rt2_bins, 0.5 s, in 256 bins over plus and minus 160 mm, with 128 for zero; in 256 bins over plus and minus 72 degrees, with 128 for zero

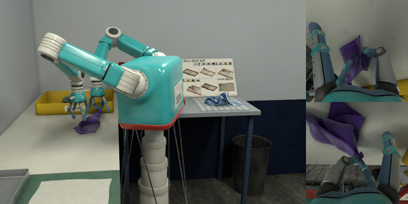R 329 -50 89, -2 0 -100, -38 -92 1, 0, tips 0 -1 121, 76 0 122, 0 10 121, -76 0 122. L 362 108 95, -1 0 -100, 71 70 0, 36, tips 0 25 123, 92 0 112, 0 -24 123, -95 0 109. Base. Camera -384 1455 573, 25 -93 -26, -97 -26 0

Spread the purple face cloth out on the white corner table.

0 128 128 128 128 128 128 255 128 128 128 128 128 128 128 128 128 128 128 128 131 134 97 128 127 115 183 128 128 128 128 128 128 128 128 128 128 128 128 128 128 128
